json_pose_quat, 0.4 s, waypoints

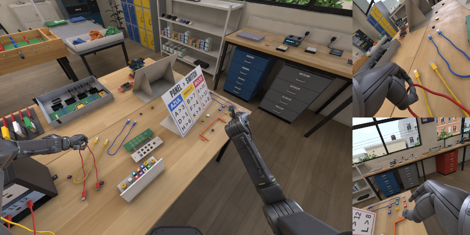R 620 -297 224, 81 16 -57, 19 -98 0, 12, tips 13 22 104, 13 56 105, 6 36 62, -8 34 55, -18 33 50. L 532 504 56, 0 -7 -100, -100 -5 0, 0, tips 15 -30 90, 16 -44 92, 6 -38 53, -8 -36 47, -18 -35 43. Base. Head 0 48. Camera 133 1 742, 67 0 -75, 0 -100 0
{"right": {"position": [0.620, -0.297, 0.224], "rotation": [0.043, -0.882, -0.085, -0.461], "gripper": 0.012, "thumb": [0.013, 0.022, 0.104], "index": [0.013, 0.056, 0.105], "middle": [0.006, 0.036, 0.062], "ring": [-0.008, 0.034, 0.055], "little": [-0.018, 0.033, 0.050]}, "left": {"position": [0.532, 0.504, 0.056], "rotation": [0.025, 0.724, -0.688, 0.027], "gripper": 0.000, "thumb": [0.015, -0.030, 0.090], "index": [0.016, -0.044, 0.092], "middle": [0.006, -0.038, 0.053], "ring": [-0.008, -0.036, 0.047], "little": [-0.018, -0.035, 0.043]}, "base": [0.000, 0.000, 0.000], "head": [-0.001, 0.839]}

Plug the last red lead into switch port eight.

{"right": {"position": [0.620, -0.298, 0.224], "gripper": 0.011, "thumb": [0.013, 0.022, 0.105], "index": [0.013, 0.057, 0.105], "ring": [-0.009, 0.034, 0.055], "little": [-0.018, 0.033, 0.049]}, "left": {"position": [0.560, 0.520, 0.117], "rotation": [0.029, 0.724, -0.688, 0.030], "thumb": [0.016, -0.037, 0.087], "index": [0.017, -0.037, 0.088], "middle": [0.006, -0.038, 0.054], "ring": [-0.009, -0.036, 0.047]}}
